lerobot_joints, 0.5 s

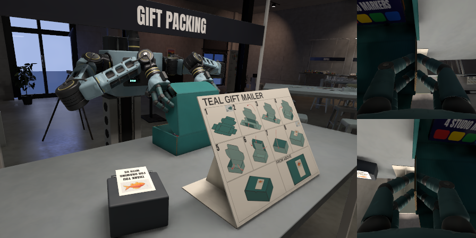R joints 60 37 -53 123 38 -98 -34, 528 -112 177, 68 6 -73, -11 99 -2, 0, tips 19 -7 129, 19 4 129, -19 5 130, -19 -7 131. L joints 85 47 -78 124 51 -85 -20, 526 121 178, 68 -5 -73, 9 100 2, 0, tips 19 5 130, 19 -7 130, -19 -8 129, -19 4 129. Torso joints 599. Base. Camera 1166 -608 349, -74 62 -26, 64 77 3
{"right_j1.pos": 60.1, "right_j2.pos": 37.0, "right_j3.pos": -52.8, "right_j4.pos": 123.1, "right_j5.pos": 37.9, "right_j6.pos": -97.6, "right_j7.pos": -33.7, "right_grip.pos": 0, "right_thumb_x.pos": 18.9, "right_thumb_y.pos": -7.4, "right_thumb_z.pos": 129.2, "right_index_x.pos": 18.6, "right_index_y.pos": 4.5, "right_index_z.pos": 128.7, "right_middle_x.pos": -18.6, "right_middle_y.pos": 4.6, "right_middle_z.pos": 130.3, "right_ring_x.pos": -18.6, "right_ring_y.pos": -7.2, "right_ring_z.pos": 130.6, "left_j1.pos": 84.9, "left_j2.pos": 46.9, "left_j3.pos": -78.2, "left_j4.pos": 124.1, "left_j5.pos": 50.8, "left_j6.pos": -85.1, "left_j7.pos": -19.8, "left_grip.pos": 0, "left_thumb_x.pos": 18.5, "left_thumb_y.pos": 4.7, "left_thumb_z.pos": 130.4, "left_index_x.pos": 18.6, "left_index_y.pos": -7.0, "left_index_z.pos": 130.3, "left_middle_x.pos": -18.6, "left_middle_y.pos": -8.0, "left_middle_z.pos": 128.6, "left_ring_x.pos": -18.6, "left_ring_y.pos": 4.0, "left_ring_z.pos": 129.4, "t1.pos": 598.9, "forward.pos": 0.0, "left.pos": 0.0, "turn_left.pos": 0.0}

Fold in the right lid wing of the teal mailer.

{"right_j1.pos": 57.4, "right_j2.pos": 34.1, "right_j3.pos": -60.8, "right_j4.pos": 128.6, "right_j5.pos": 20.0, "right_j6.pos": -102.8, "right_j7.pos": -16.9, "right_grip.pos": 0, "right_thumb_x.pos": 18.8, "right_thumb_y.pos": 20.4, "right_thumb_z.pos": 109.4, "right_index_x.pos": 18.6, "right_index_y.pos": -31.5, "right_index_z.pos": 95.7, "right_middle_x.pos": -18.6, "right_middle_y.pos": -36.7, "right_middle_z.pos": 89.9, "right_ring_x.pos": -18.6, "right_ring_y.pos": 35.6, "right_ring_z.pos": 91.4, "left_j1.pos": 82.5, "left_j2.pos": 41.7, "left_j3.pos": -83.9, "left_j4.pos": 129.5, "left_j5.pos": 34.1, "left_j6.pos": -94.9, "left_j7.pos": 1.2, "left_grip.pos": 0, "left_thumb_x.pos": 18.6, "left_thumb_y.pos": -24.2, "left_thumb_z.pos": 110.3, "left_index_x.pos": 18.6, "left_index_y.pos": 36.3, "left_index_z.pos": 86.9, "left_middle_x.pos": -18.6, "left_middle_y.pos": 29.9, "left_middle_z.pos": 95.3, "left_ring_x.pos": -18.6, "left_ring_y.pos": -33.0, "left_ring_z.pos": 96.4, "t1.pos": 602.0, "forward.pos": 0.0, "left.pos": 0.0, "turn_left.pos": 0.0}
